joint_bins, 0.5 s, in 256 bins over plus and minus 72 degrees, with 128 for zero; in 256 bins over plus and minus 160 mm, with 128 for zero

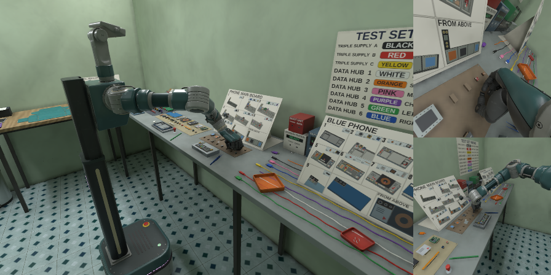R joints 94 50 -124 96 -128 78 -52, 566 -335 -2, 6 -3 -100, 38 -93 5, 4, tips 18 33 105, 18 61 108, 6 44 74, -10 40 66, -22 39 60. Torso joints 694. Base. Camera -192 -1189 565, 51 76 -39, 82 -58 -5

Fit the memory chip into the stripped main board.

128 128 128 128 128 128 128 0 128 129 127 129 124 126 128 128 127 128 128 127 128 128 128 128 128 128 128
